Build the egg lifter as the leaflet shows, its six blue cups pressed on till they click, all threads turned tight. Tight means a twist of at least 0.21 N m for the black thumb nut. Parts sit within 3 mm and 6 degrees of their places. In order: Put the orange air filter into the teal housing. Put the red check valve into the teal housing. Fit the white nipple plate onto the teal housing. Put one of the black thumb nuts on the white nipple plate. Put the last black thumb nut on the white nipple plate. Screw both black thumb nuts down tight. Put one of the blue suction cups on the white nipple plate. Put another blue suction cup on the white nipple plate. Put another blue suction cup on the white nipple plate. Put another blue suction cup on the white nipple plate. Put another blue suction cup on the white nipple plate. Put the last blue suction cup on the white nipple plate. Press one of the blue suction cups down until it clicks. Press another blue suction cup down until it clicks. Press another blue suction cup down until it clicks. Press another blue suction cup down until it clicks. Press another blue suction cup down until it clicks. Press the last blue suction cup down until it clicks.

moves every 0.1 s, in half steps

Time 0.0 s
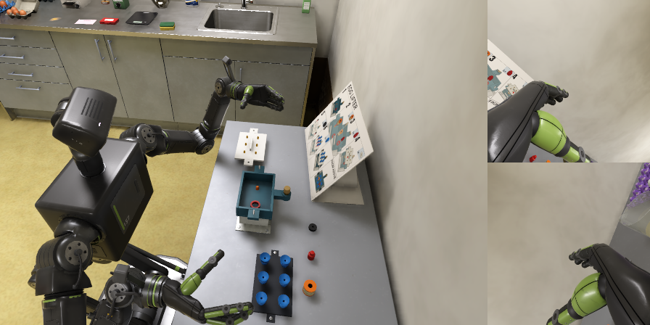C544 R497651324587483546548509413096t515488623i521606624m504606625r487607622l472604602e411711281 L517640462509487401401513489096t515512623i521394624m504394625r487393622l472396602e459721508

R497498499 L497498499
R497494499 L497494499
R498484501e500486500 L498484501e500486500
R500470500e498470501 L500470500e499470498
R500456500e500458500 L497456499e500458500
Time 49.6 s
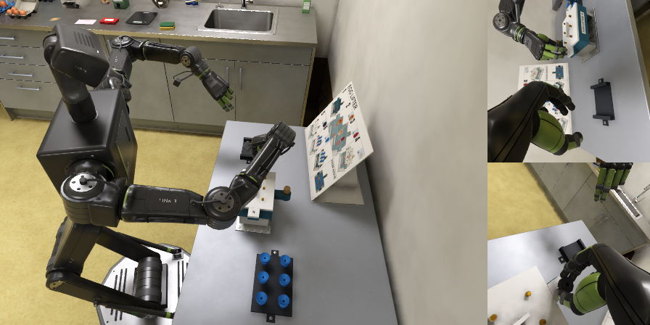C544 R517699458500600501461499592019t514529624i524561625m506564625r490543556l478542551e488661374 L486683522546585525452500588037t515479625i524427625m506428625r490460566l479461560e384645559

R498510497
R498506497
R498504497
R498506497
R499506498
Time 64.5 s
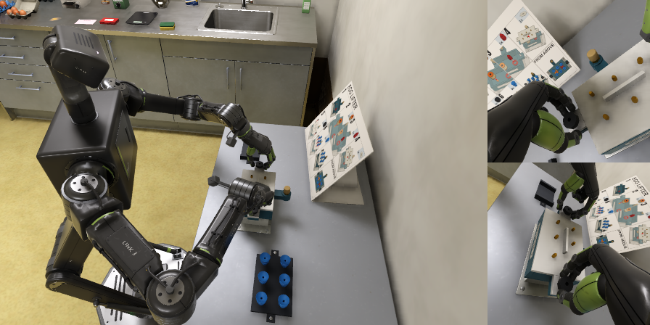C544 R511703407500600500552500586018t516529624i525562626m506563625r490543556l478542551e467658317 L518704459500600500401500513029t515475625i524431625m506431626r490460566l479461560e451686518

R498502497498588501500 Lt500495500i500505500m500501500
R498500497497592499500 L497498499500496500500t499495500i500505500
R498500497499594498500 L497498499500498500500t499500500i500505500
R498502497500594500500 L497498499500506500500t500496499i500502500m500503499
R496500497498582501500 L497498499500516500500t501487496i499505498m500507498r500499498l500500498
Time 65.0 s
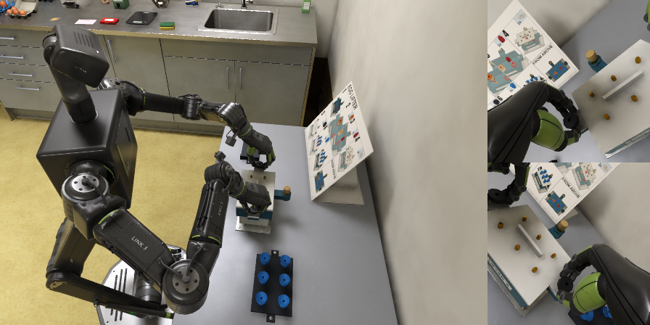C544 R511703407500600501598500518018t516529624i524561626m506563625r490543556l478542551e473661325 L518704459500600500401500517023t515472625i524434626m506433625r490460566l479461560e451686518

R496500497497566499500 L497500499500526500500t502479493i498509497m500510496r500500497
R496500497497548499500e525504541 L497500499500544500500t502479493i498511497m500508497r500500497l501500497
R495500496498530501500 L496500497500562500500t502479493i499513496r500500497
Rt500509498i499495499m500494498 L498500497500576500500t500480493r500500497l501500498
R496500497500498500500t500499500i500501500m500501500 L498500497500586500500m499507498r500500497l500500498
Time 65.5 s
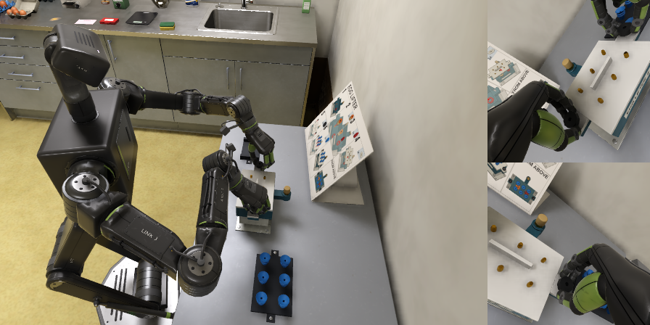C544 R511702407501600500599499486019t516528624i525562626m507563625r490543556l478542551e478663334 L518704459500600500424500565019t517470624i524435625m506437624r490460561l479461556e449683523

R495500496500484500500t500498500i500502500m500502500 L496500497500590500500t499480493i499511497r500500497l500500498
R495500496500472500500t500496500i500504500m500504500 L496500497501592502500
R496500497501456502500t499493500i500510499m500507500r500498502l500499502 L496500497501592502500m500507497r500499497l500499498
R497500499501438502500i499510499r500499504l500499503 L496500497500592500500
R497498499500424500500t499498500i499506499r500498507l500499503 L496500497500594500500
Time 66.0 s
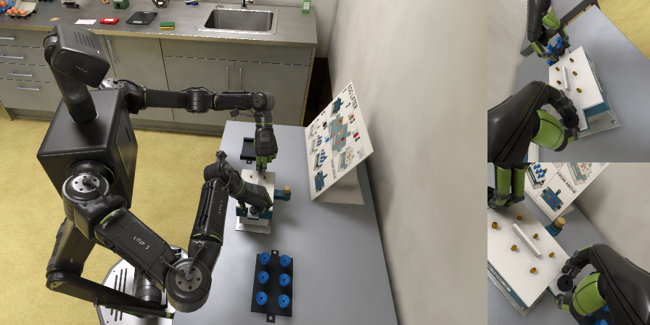C544 R511703407500600500596500526036t515521624i524573625m507571626r490542559l478541553e473662326 L518704459500600500501500600019t515470624i524435625m506437624r490459557l479460553e457677517

R497496499500414500500i499501500l501498505 L497500499502594499500r499499499l500499498
R497496499502410499500i500498500r500500504l501499503e469478458 L496500500502582499500
R500496500502412499500t500501500r500500502 L496500500503564501500e532458446
R500494500502416499500r500500502l500500502 L494500501503546501500r500498499
R499494503503418501500 L495498503500530500500e516468475
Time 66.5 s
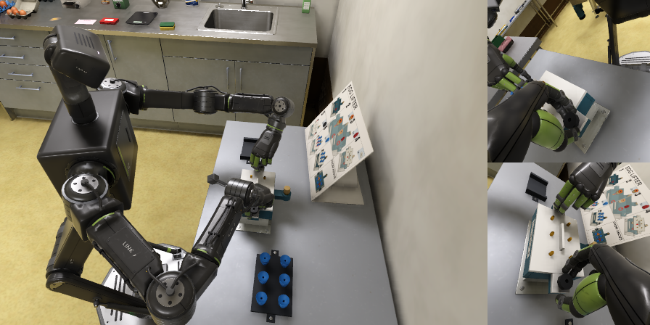C544 R511703406500600499547501588034t515522624i524571625m507572626r490541565l478540557e467657317 L518704458499600499559501581019t515471624i524436625m506437624r490457556l478459551e467667502

R497496504503416501500 L495498503500516500500t501486496i499506498m500504498r500499500
R497496504502412499500r500499501l500500501 L495498503502502499500t500497500i500501500m500501500r500501500
R497496502502414499500t500505500i500496500m500494500r500499501l501499502 L495500503502488499500t500502500i500498500m500499500e499500510
R497496502502426499500 L497500502502476499500t500503500i500496500m500497500r500501500
R497498504500444500500i500495500m500494500 L497500502502464499500t501505500i500494500m500494500r500501501l500500501
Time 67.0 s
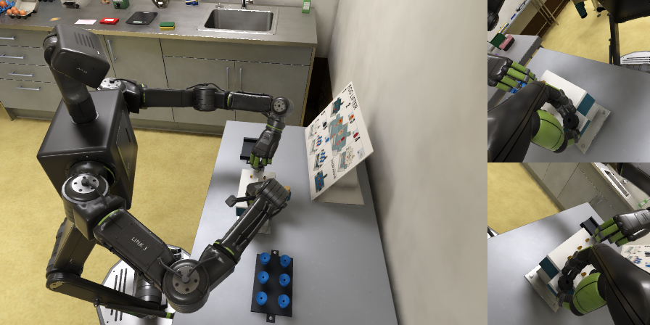C544 R511703406500600501474499597026t515526624i524568625m507567626r490540566l479539560e473660325 L518704458499600500552500586025t514474624i524434625m506434624r490458556l478459551e467665504

R497498504499462498500t500504500i500495500m500500499 L497500502499446498500t501505500i500493501m500493501r500501504l501502503
R497498502499480498500t500504500i500498500 L497500502499430498500i500493501m500496501l501502505e465526565
R497498499500498500500t500504500i500501500m500501500 L497500502500418500500t500501500i500493501r500501507l500501503
R497498499500510500500t500501500i499498500m500499500 L497500499500410500500l500500502
R497500499500524500500t501509497i499493498m500494498r500500498l500501498 L499500498499408498500i500496500m501499500r500500504l500500502
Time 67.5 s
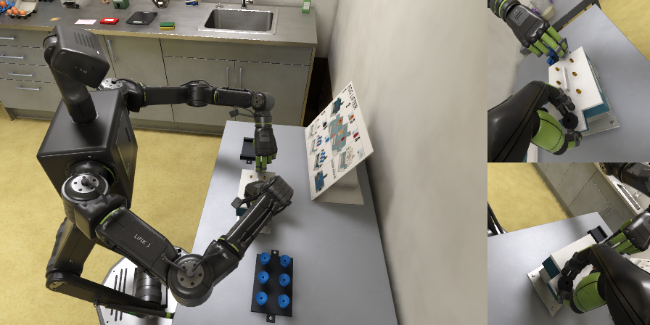C544 R511703407500600500467500594023t514529625i524566626m507567625r490540566l479539560e475661328 L518703458499600500482500598035t515478624i524427625m506429625r490460564l478461556e457671520

R497500499498538501500t502517494i499489497m499490496r500500497l501500497 L498502501501408497500r500500502
R499498498498554501500t503520493i499489497m499490497r500500497l501500497 L498502501502408499500l500500502
R499498498499568498500r500500497l501500497 L497500499500408500500r500500501
R499498498501578497500t504519494m500491497r500500497 L497500499499412498500i500500501l500500502
R497498499500582500500r500500497l500500498 L500500500501416497500t500495500i500503500m500505500l501500502
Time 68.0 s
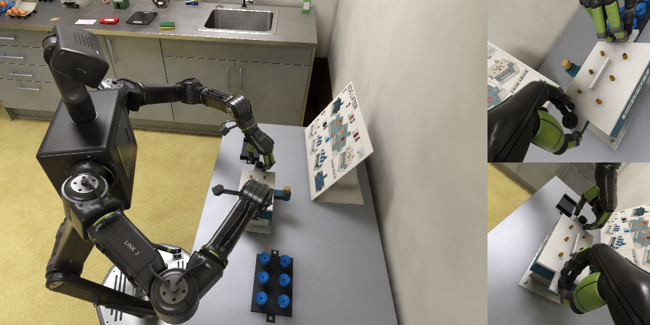C544 R511703407500600500527500596019t515531624i525565625m506565625r490540561l479539555e469659319 L518704458500600499414500551035t515477624i524426626m507429625r490460566l478461559e450674528

R497498499500582500500i497489497r500500497l500500498 L500500500502430499500i500505500
R498500501500582500500e493526499 L500500500502444499500t500495500i500506500m500505500
R498500501500586500500r500501497l500501498 L498500501500460500500t500495500i500505500m500505500
R498498501500590500500 L498498501500476500500t500496500i500505500m499500500
R500498500499562498500 L498500501500488500500t500501500i500505500
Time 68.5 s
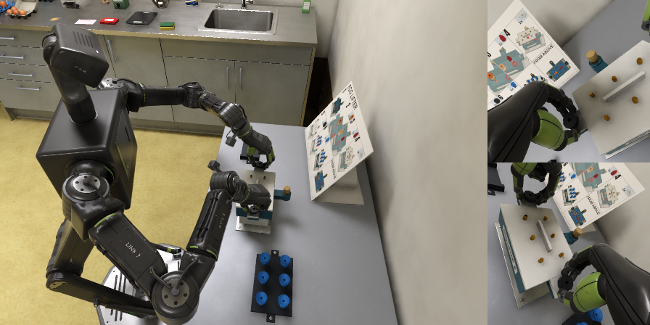C544 R511703407500600501587499550019t515531624i524566626m506565625r490541557l479540552e468663320 L518704458500600500401500513023t515471625i524434626m506434625r490460566l479461560e453675524

R500498500499524498500i498488496r499501499l500501499 Li500503500m500499500
Lt501492498i499503499m500504499r500500499l500500499
Lt502483496i498507498m500508498r500500497l500500497
Rr500502499l500501499 Lt502477493i498510497m500511497
R500500500 L498498501500504500500m500509497r500500497l501500497
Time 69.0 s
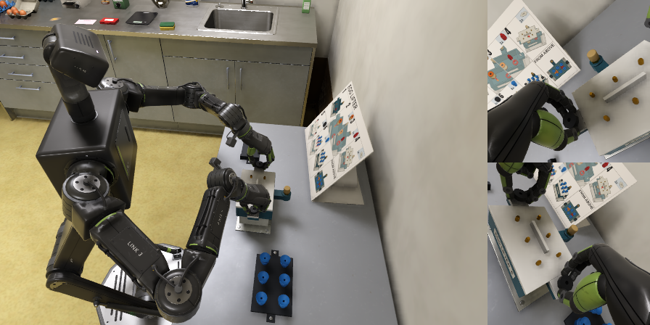C544 R511703407501600500589499545019t515531624i524565625m506564625r490542557l478541551e469664321 L518704458500600500401500512019t515470624i524435625m506436625r490460564l479461557e453675524

R501502502 L500498500500510500500i499512497m500510497r500500497
R499502503498504501500 L500500500500518500500r500500497l501499498
R498502501499508503500 L500500500500530500500r500500497l500500498
R498502501501516502500 L497500499501548502500
R498502501500526500500 L496500497501566502500t499478492m499508496r500499497l500500498
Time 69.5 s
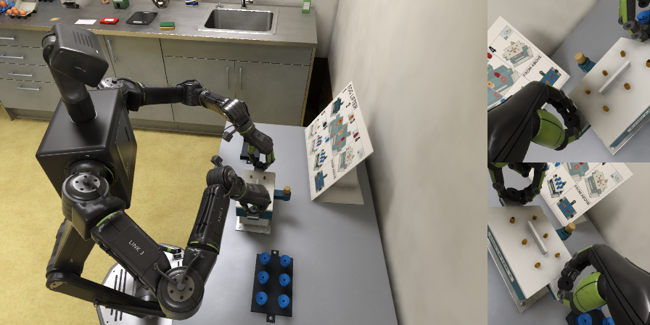C544 R511703407500600500593500537019t515530624i524564625m506564624r490543556l478542551e470664323 L518704459500600501409500541020t518470625i524432627m507438625r490460559l479460554e451674527

R498502501500540500500 L496502497500580500500
R498502501500554500500 L495502496498590501500t497478492i499514495m499506497l500499498
R498500501500556500500 L493502492499594503500t497479493m500503499r499499498
R498500501500550500500 L489502488499596503500t501481493m500503499l500499499
R497500499500536500500i499491498m500494498 L483500486499598503500r500499499l500499499
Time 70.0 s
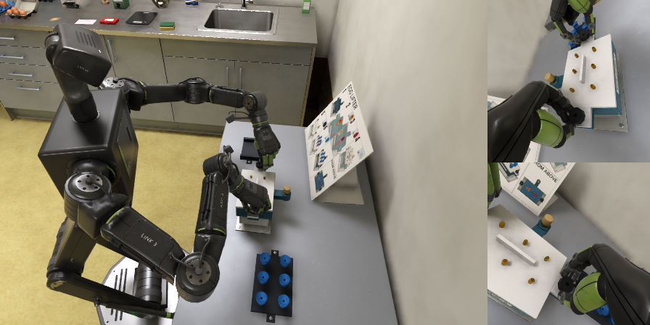C544 R511703407500600500600500492019t513528624i523563625m506563624r490543556l478542551e476667332 L522704460502600500467500594005t513457621i519429626m506444622r490458556l478459551e453671526

R496500497499522498500t504518494i499493498m500495498 L477500488500598504500t505490496r500498499
R495500498t502508498i500498499m500498499 L471500489501588506500i503517496
R492494498500498500500t500501500i500502500m500502500 L490494499500484500500
R490494499t500499500i500504500m500504500 L486494503500454500500m500501500
Rt499497500i500505501m500506501 Lt501496499i502510497m500502500
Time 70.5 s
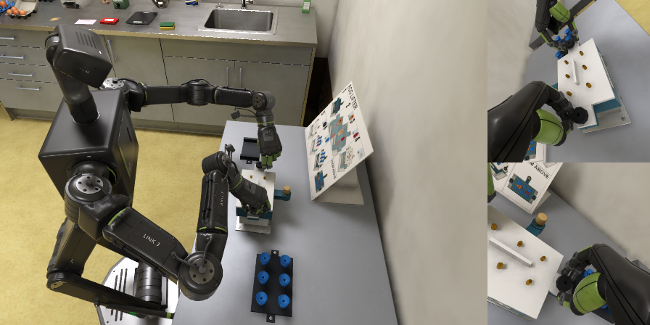C544 R510702407500600500599500487025t514527624i524568625m506565624r490543556l478542551e477668334 L523703459505600500484501599000t514451618i522439625m505444622r490457556l478458551e457671521

Rt500495500i500505500m500506501r500498503l500499503 Lt502496499m500503499
Ri499504500m500505501r500497504 Lt503496499i500510497m500504499
Rt501498500i500503500r500500505l501498506 L497498502500500500500t503495498
Ri500501500r500499503l500499503 L497498502i499510497m500505498
Rr500500502l500500503
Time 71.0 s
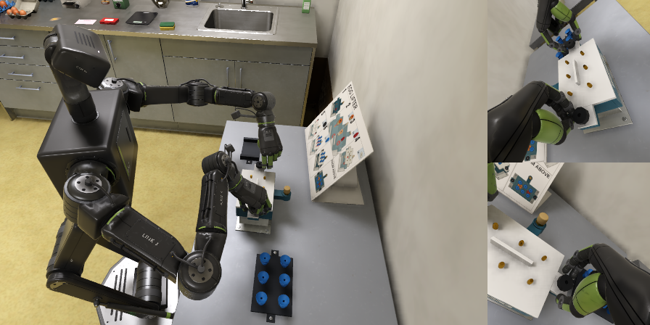C544 R511703407500600500599500488034t514522624i524572625m506571625r490541562l478540556e477668335 L523703459505600500483501599000t515451619i523440624m505445622r490457556l478458551e457671521

Rr500500502l500500502 Lt502494498
Rr500500502 L498498501500500500500i500509497
Rr500500502
Rr500500502l501500501 Lm500505499
Rr500500502 Li498509498
L497498502500500500500t501494497m500505498
Rl500499501 Lt501493497
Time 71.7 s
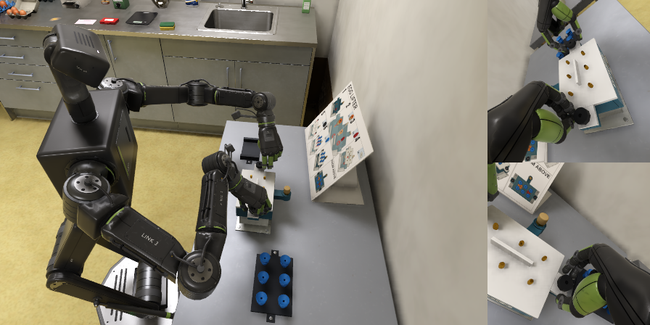C544 R511703407500600500599500488034t515522624i524572625m506571625r490541565l479540559e477668335 L524703458505600499483501599000t516450619i523443625m506446623r490457556l478458551e457671520

R498498501 Li499509496m500505497
Lm500505498
hold
Rt500496500i500504500m500504500 Lt501495498i499507497m500503498r500500501l500500501
Lt500509502i500498500m500494501r500502503
Lt499525504i501486501m500482502r500501505l501502504
Lt499531504i501482501m500479502r500502505l501502507
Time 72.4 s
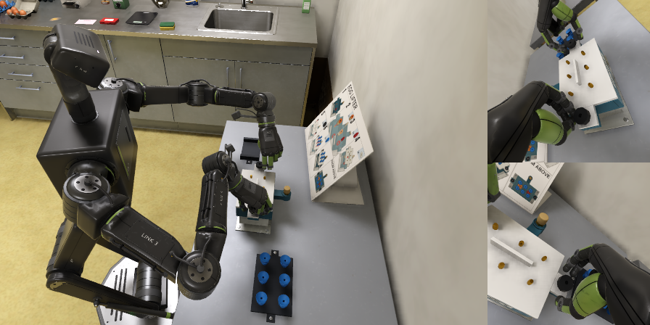C544 R511703407500600500599500488041t514519624i524575625m506575625r490541566l478539560e477668335 L524703459505600500483501599004t516459621i524439625m506440624r490458559l478459552e457671520

Lt499526503i500485501
Lt499512501i500494500r500500502
Lt500503500r500500502l500500502
Lr500500502
Lt500499500r500500502
Lr500500502
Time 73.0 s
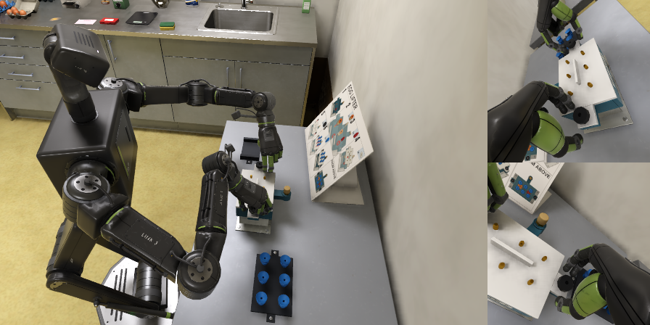C544 R511703407500600500599500488042t514518624i524575625m506575625r490541566l478539560e477668335 L524703459505600500483501599042t515482624i524425625m506424625r490459564l478461559e457671520

R498494501 L496494500
R498486501 L489486504501502502500
R497480499 L482480505502504503500
R497480499 L480478502
R500484500 L479484500
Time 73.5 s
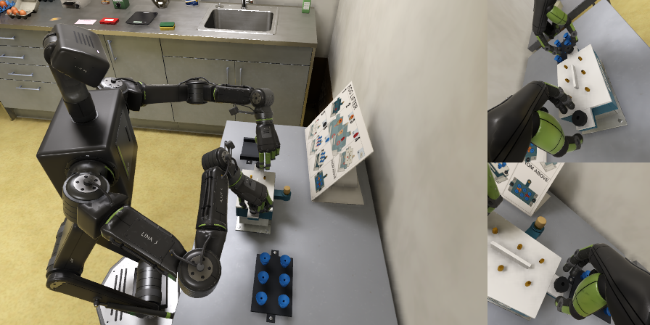C544 R511699407500600500599500488042t514518624i524575625m506575625r490541566l478539560e478666335 L520699459503600500485500599042t515482624i524425625m506424625r490459565l479461559e457669521

R501492502 L474492499
R499498503 L476500498
hold
hold
hold
hold
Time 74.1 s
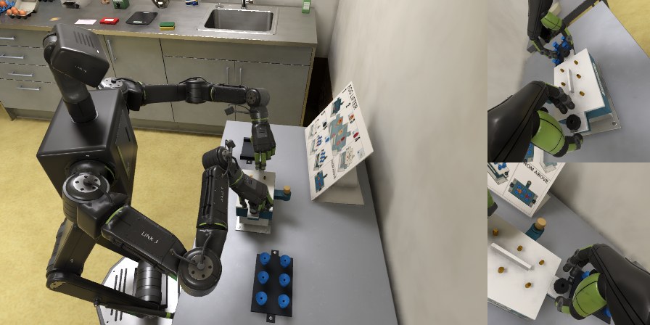C544 R511699407500600500599500488042t514518624i524575625m506575625r490541566l478539560e478666335 L517700459503600500485500599042t515482624i524425625m506424625r490459565l479461559e455670524

hold
R497506499t501502500i500497500m500498500 L503504498499500503500t500497500i500502500m500503500
R497514499t501506500i500498500 L507510496499500507500t500495500i499503500m500502500
R497516499t500502500i500498500 L505514497t500498500i500502500m500502500
R497514499t501508499i500497500m500497500l500500499 L501514497t500493499i499504499m500503499
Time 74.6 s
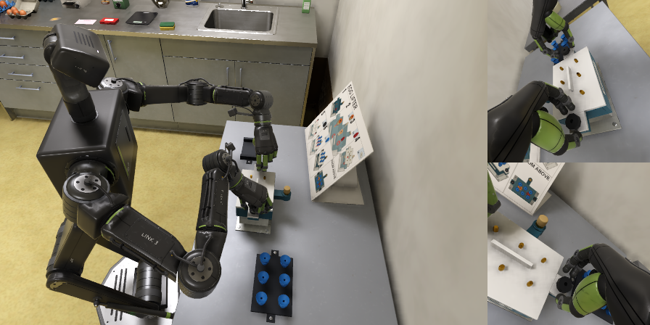C544 R511702407500600500599500488036t515522624i524573625m506573625r490541566l478539560e477668335 L518702458500600500485500599036t515478624i524427625m506427625r490459565l479461559e457671521

R497510499t500499500i500499500m500499500l501500500 L497510499t500501500i501500500m500501500
R497506499t500498500 L498506501i500499500
Ri500501500m500501500
hold
hold
R498498501500494500500 Lt500499500
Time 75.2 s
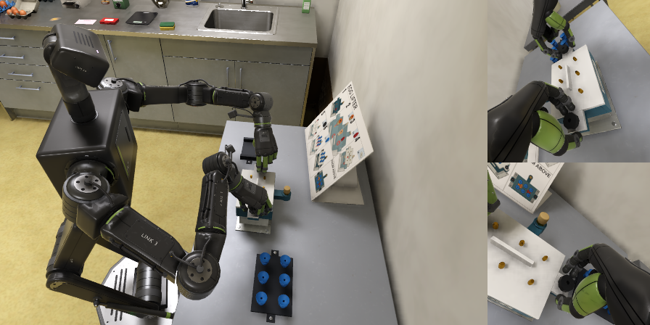C544 R511704407500600500599500487036t515521624i524573625m506573625r490541566l479539560e477669335 L518704458500600500485500599036t515479624i524428625m506428625r490459565l479461559e456671521

R498498501500486500500t500506500i500498500m500498500l500500499 Lt500494499i500502500m500502499
R497498499500476500500t500501500i500501500m500500501l499500500 L497498499500496500500t501487497i499506499m500506498r500500497l500500498
R497498499500462500500t500507499i500496499m500496499r500500499l500500499 L497498499500490500500t502481495i499510498m500509497l501500497
R497498499500440500500t500498500i500499500m500499500r500500501l500500501 L497498499500480500500t500505501i500499500m500499501r500501501l500500501
R497496499502422499500e465478442 L496498497499470498500t500508502i501495501r500500502l500500502
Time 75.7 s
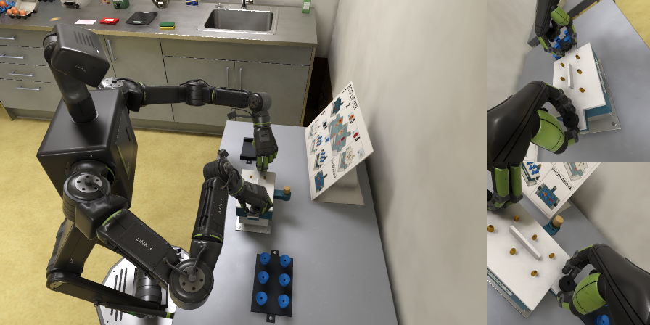C544 R511704407500600499598501520029t515526624i524570625m506570625r490541565l479539559e473667327 L518704459500600500477500597023t515471623i523433624m506433623r490460563l479461558e455672523

R496496497502412499500i500501501 L496498497500458500500t500509502i501494501m500495502r500500502
R498496497502408499500m500501500e470470455 L497498499500448500500t500504501i500496502r500500501
R499496498503408501500 L497500499500442500500t499500500i500497501
R500496500503412501500 L498500501500436500500t500499500
R501498502502414499500 L498500501500434500500
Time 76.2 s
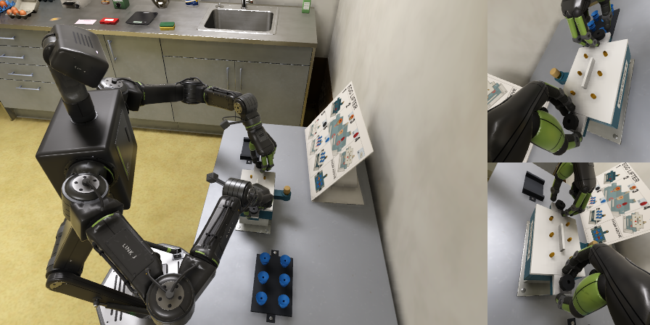C544 R511703407500600500550500587033t515523624i524571626m506571625r490541566l479539560e467661317 L518703458500600500433500574035t515478625i524428626m506429625r490460566l478461560e451673528

R500498500502412499500 L498500501500432500500
R500498500500410500500t500503500i500495500m500497500 L498500501500432500500t500496500i500503500m500503500e505500493
R498498501500418500500t500504500i500494500m500495500 L497500499500438500500t500494500i500506500m500505500
R497498502502430499500t500504500i500494499 L498500501500446500500i500506500
R496498500500450500500t500503500i500494499m500495500 L498500501500460500500t500495500i500506500m500505500
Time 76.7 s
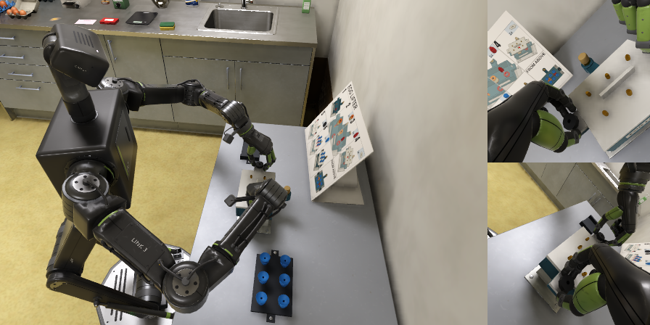C544 R511704407500600501475499597025t515526624i524566626m506567625r490541566l479539560e473663326 L518704458500600499403500524026t515473625i524432626m506433625r490460566l478461560e452674526

R497498499499470498500t500503500i500494500m500495500 L497498499500476500500t500495500i500506500m500505500
Rt500503500i500501500m500499500 L496498500501492502500t500500499i500506500m500502500
R497498499500504500500t500502499i499499499m500499499l500500499 L496498500501506502500t501497499i499502499
R497498499500518500500t500510498i499495498m500495498r500500498l500500498 L497500499500518500500t501489497i499506498m500506497r500500499l501500499
R497498499500528500500t501517495i499490497m500491496r500500497l501500497 L496498500500530500500t502481495i498510497m500510496r500500497l501500497
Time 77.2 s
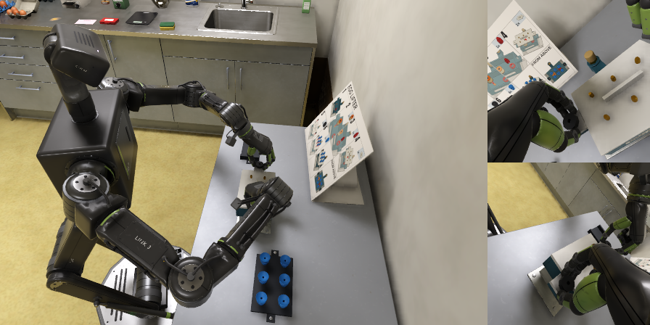C544 R511704407500600500468500595021t515528624i524564625m506565625r490541566l478539559e474663328 L518704458500600500402500519022t515472624i524436626m506435626r490460566l479461559e452674525

R497496499500544500500t502519494i499489497m500489496r500500497 L496498500500546500500t502479494i498511497m500510496
R498496501500562500500t502519494i498489497m499488496r500500497l501501497 L496498500500562500500t501478493i498513496m500511496r500500497l500500497
R498496501499562498500r500500497e476488465 L496500497500564500500r500500497l500500498
R497496499500554500500r500500497l501500498 L495500496498558501500i500516495m500506498r500500497l500500498
R499496498500540500500r500500497l500500498 L493500492498544501500m499504498r500500497l501499498
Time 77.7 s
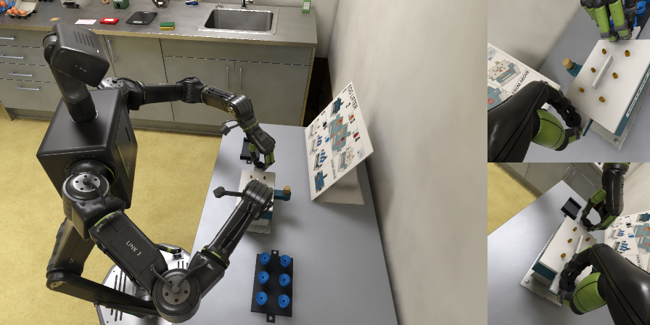C544 R511704407500600500517500599019t515529624i524562625m506564625r490541561l479540555e468661320 L519704460500600500422500563019t519470624i521430627m506440624r490460561l479460555e450672529

R499498498500526500500 L492500491498530501500m499505497r500500497l501499498
R499496498502514499500m500490496r500501497l500500498 L489500488498518501500
Lm500503499r500499498l500500498
Rr500501498l500501498
Lr499499499l499499499
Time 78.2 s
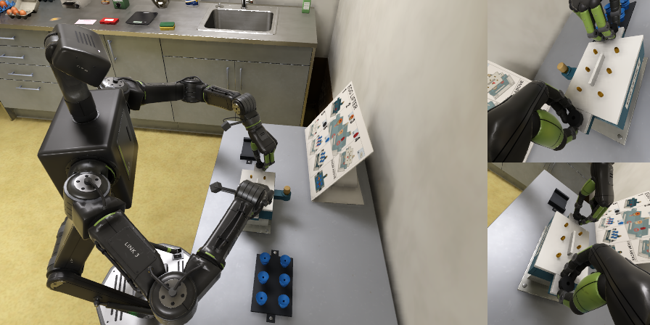C544 R511704407500600501530499595018t515529624i524562625m506563625r490541557l479540552e467661318 L520704460502600500430501572014t512466623i522431627m506444622r491459557l479460552e450672529

Rr499501499 Lr499499499
R499496498500504500500 L486498487500510504500l500499499
R499498498500508500500r499501499l500501499 L486498487500514504500r500498499
R496496497499518498500 L485498485499524503500
R496496497499530498500 L483498486499534503500
